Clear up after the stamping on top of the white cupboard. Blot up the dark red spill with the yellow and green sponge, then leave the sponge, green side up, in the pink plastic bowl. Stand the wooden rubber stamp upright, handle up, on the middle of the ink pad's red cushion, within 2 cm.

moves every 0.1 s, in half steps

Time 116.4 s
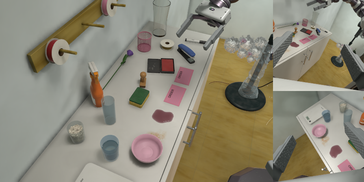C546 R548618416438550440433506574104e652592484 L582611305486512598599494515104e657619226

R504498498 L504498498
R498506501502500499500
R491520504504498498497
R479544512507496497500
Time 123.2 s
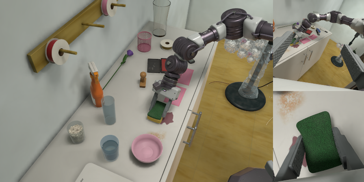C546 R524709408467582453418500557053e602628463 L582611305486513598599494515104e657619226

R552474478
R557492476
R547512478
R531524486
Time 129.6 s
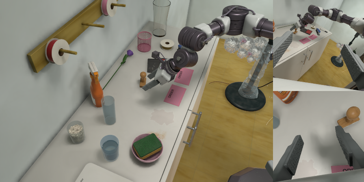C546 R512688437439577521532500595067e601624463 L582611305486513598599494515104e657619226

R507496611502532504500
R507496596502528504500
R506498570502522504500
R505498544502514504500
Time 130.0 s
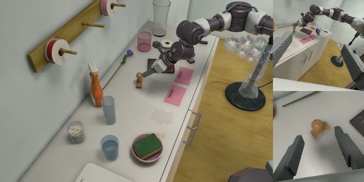C546 R513688457443575534551500586063e605622466 L582611305486513598599494515104e657619226

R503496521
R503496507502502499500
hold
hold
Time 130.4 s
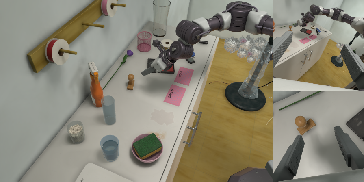C546 R513688459444575535553500585063e605622467 L582611304486513598599494515104e657619226

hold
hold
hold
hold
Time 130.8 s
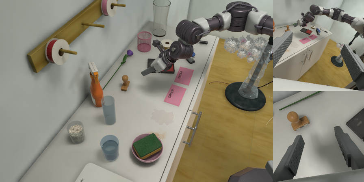C546 R513688459444575535553500585063e605622467 L582611305486513598599494515104e657619226

R491496495
R476498491500498500500
R449498484500496500500
R428500478500494500500
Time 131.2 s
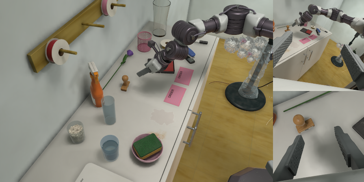C546 R506688457443575534551500586063e602624464 L582611305486513598599494515104e657619226

R412504477e441520439
R411512479501496502500e439518431
R426530492501496502500
R449548504501498502497
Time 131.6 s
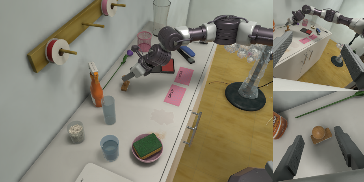C546 R489693454443575532549500587063e591628451 L582611304486513598599494515104e657619226

R468550512
R480544514501500502463
R487532510
R492522506
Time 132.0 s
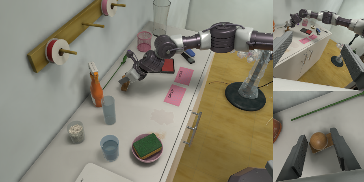C546 R484701457442575533549500587043e587632444 L582611305486513598599494515104e657619226

R496512502
hold
hold
hold
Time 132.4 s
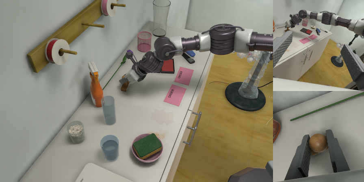C546 R484702457442575533549500587030e586633443 L582611304486513598599494515104e657619226

R509484500500498500494
R516470506
R533450520
R555442534500498500500
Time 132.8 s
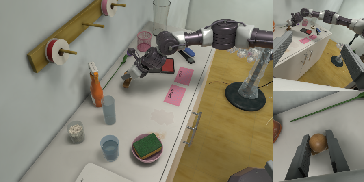C546 R488696459442574532548500588030e589630448 L582611304486512598599494515104e657619226

R578452550500496500500 L506498499
R589474560500494500500
R596490564498494501500
R597498563498494501500
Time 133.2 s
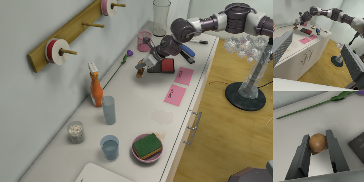C546 R505692472440574530545500589030e604623466 L582611305486513598599494515104e657619226

R599500562499494498500
R599502562499494498500
R597500563500494500500
R597500561500492500500
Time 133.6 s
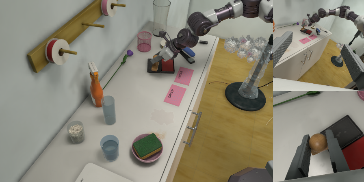C546 R524693484439574527541500591030e621612477 L582611304486513598599494515104e657619226

R591500559
R582500553500494500500e554454517
R559500537
R537498523
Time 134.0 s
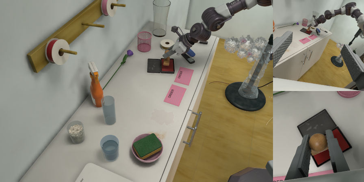C546 R537693494438574525538500593030e632601481 L582611305486513598599494515104e657619226

R518498511
R508498503
hold
hold
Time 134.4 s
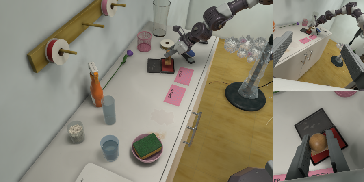C546 R539693495438575525538500593030e633600481 L582611305486513598599494515104e657619226

R502504499
R502512499
R502518499
R503520501
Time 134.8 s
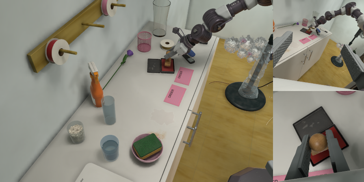C546 R539696495438575525538500593030e632601481 L582611305486513598599494515104e657619226

R503518501
R503514501500500500522
R502508499
hold
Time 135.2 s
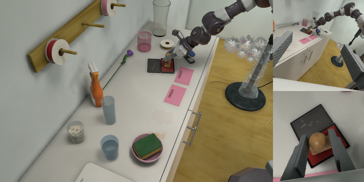C546 R539699495438575525538500593043e631603481 L582611305486513598599494515104e657619226

hold
hold
hold
hold
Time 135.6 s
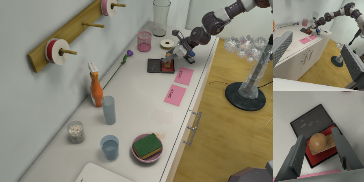C546 R539699495439575525538500593052e631603481 L582611304486513598599494515104e657619226

hold
R511484495
R520470491500500500514
R539446484
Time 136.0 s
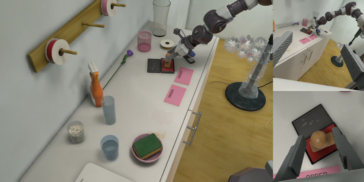C546 R541696494439575525538500593057e633601481 L582611305486513598599494515104e657619226

R553432477500500500539
R565428474
R564436472500498500535
R552454478
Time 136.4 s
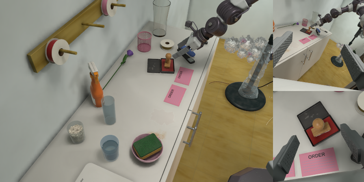C546 R554683490438575525537499593092e644589482 L583611304486512598599494515104e657619226

R534470484e535476499
R518486492
hold
hold
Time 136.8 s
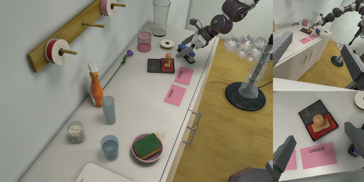C546 R556680488438575525537500593104e648586482 L582611305486513598599494515104e657619226

hold
hold
hold
hold
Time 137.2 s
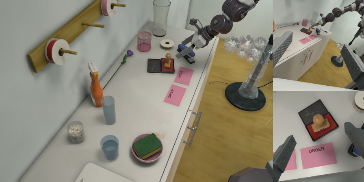C546 R557680488439575525537500593104e648586482 L582611304486513598599494515104e657619226

R504500498
hold
hold
hold
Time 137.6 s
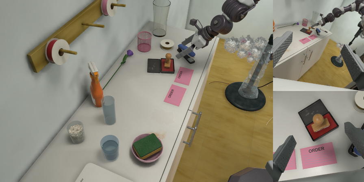C546 R557681488439575525537500593104e648586482 L582611305486513598599494515104e657619226

hold
hold
hold
hold
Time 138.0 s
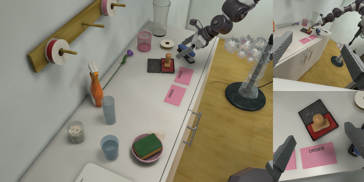C546 R557681488439575525537500593104e648586482 L582611304486513598599494515104e657619226

hold
hold
hold
hold
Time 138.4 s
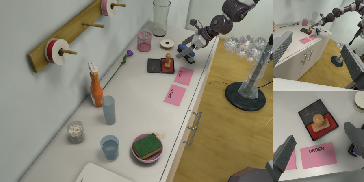C546 R557681488439575525537500593104e648586482 L582611304486513598599494515104e657619226

hold
hold
hold
hold
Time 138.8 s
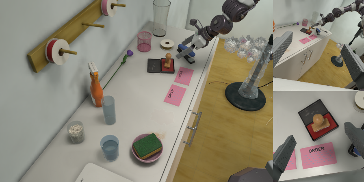C546 R557681488439575525537500593104e648586482 L582611304486513598599494515104e657619226

done
